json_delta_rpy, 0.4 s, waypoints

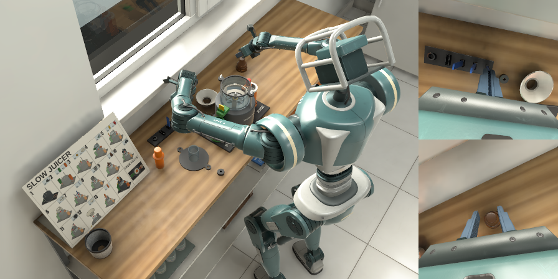R 739 -166 878, 64 6 -76, 11 -99 1, 40. L 608 256 867, 25 7 -97, 29 -96 0, 3. Base. Camera -565 865 2271, 53 -34 -78, -55 -84 0

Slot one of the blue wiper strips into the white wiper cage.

{"right": {"position": {"x": 0.0, "y": 0.1, "z": 0.0}}, "left": {"position": {"x": -7.7, "y": -15.1, "z": 138.3}, "rotation": {"roll": -0.1, "pitch": -0.3, "yaw": -7.7}, "grip": 0.00}}
